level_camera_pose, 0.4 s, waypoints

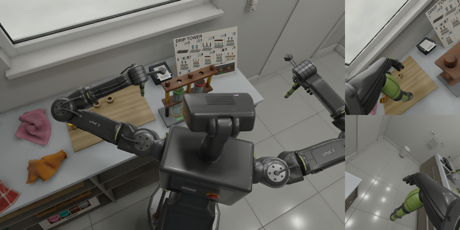R 602 806 628, -1 100 0, 93 1 37, 96, tips 15 -12 123, 21 106 124, 4 106 125, -13 107 122, -28 104 102. L -130 825 663, 0 100 0, 31 0 -95, 76, tips 15 -1 124, 24 -92 126, 7 -92 125, -10 -40 66, -21 -39 59. Base. Camera 1941, 2 85 52, 100 -3 0
R651701407499600500593501537096t500500500i500500500m500500500r500500500l500500500 L467706416500600500531500405076t500500500i500500500m500500500r500500500l500500500 B500500500

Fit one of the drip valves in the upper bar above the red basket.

R651702407 L434724417499600499554500416076m500499500
